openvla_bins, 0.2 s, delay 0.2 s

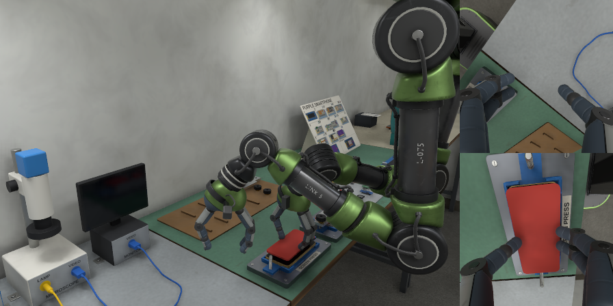R 164 226 971, 0 96 29, 76 19 -62, 48, tips 0 -30 145, 12 36 146, -12 36 147. L -9 203 815, 0 95 30, -100 0 2, 62, tips 0 41 145, 12 -39 147, -12 -39 147. Base. Camera 569, -1 -95 -30

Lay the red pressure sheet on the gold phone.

128 130 129 128 128 128 68 128 128 128 128 128 128 128 128 128 128 128 128 128 128 128 127 128 128 128 128 128 128 128 128 128 128 128 128
